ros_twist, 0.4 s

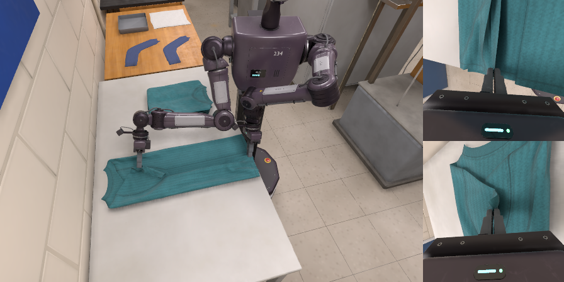R 401 -562 46, 59 -11 -80, -80 -21 -56, 3. L 337 -59 39, 45 -3 -89, -88 -22 -43, 2. Base. Camera 1060 -231 987, -65 0 -76, 0 100 -1

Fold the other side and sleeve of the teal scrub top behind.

right_twist: {linear: {x: 0.003, y: 0.001, z: -0.020}, angular: {x: 0.00, y: 0.00, z: 0.00}}
right_gripper: {position: 0.004}
left_twist: {linear: {x: -0.032, y: -0.010, z: -0.012}, angular: {x: -0.01, y: 0.13, z: 0.02}}
left_gripper: {position: 0.003}
cmd_vel: {linear: {x: 0.000, y: 0.000}, angular: {z: 0.000}}
